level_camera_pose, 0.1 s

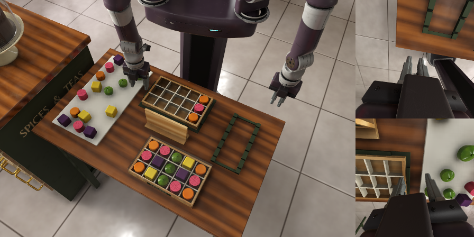R -157 861 697, 1 100 0, -97 1 26, 50. L 381 826 587, 0 100 -1, -88 0 48, 16. Base. Camera 939, 0 85 52, 100 0 0
R461715424501600500403501526050 L595707397500600499412500548016 B500500500

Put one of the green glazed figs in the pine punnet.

R450715431500600500404500527050 L595706397500600499412500548016
